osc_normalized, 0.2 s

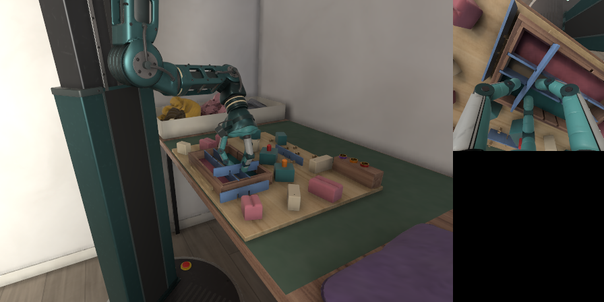R 206 137 63, 3 -2 -100, -81 58 -3, 30, tips 0 -25 153, 19 11 152, -20 11 152. Base. Camera 488 -470 374, -44 82 -37, 89 46 -2

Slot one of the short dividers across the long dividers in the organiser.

[0.000, 0.000, 0.000, 0.000, 0.000, 0.000, 0.56, 0.000, 0.008, 0.001, 0.000, 0.000, 0.000, 0.006, -0.001, 0.003, 0.000, 0.000, 0.000]
